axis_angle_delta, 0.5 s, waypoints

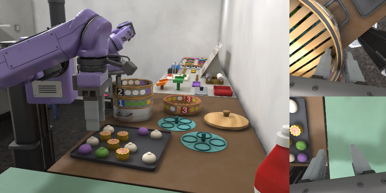R 283 -480 1092, 0 0 -100, -6 -100 0, 51. L 262 66 1034, 0 0 -100, -92 -40 0, 29. Base. Camera 396 -1025 1303, 1 96 -27, 100 -1 0

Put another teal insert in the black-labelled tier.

right position: 5.4 4.6 -2.1; rotation: 0.09 -0.02 1.00 0.5; gripper: 4.2
left position: 0.1 1.5 7.3
base: 0.0 0.0 0.0
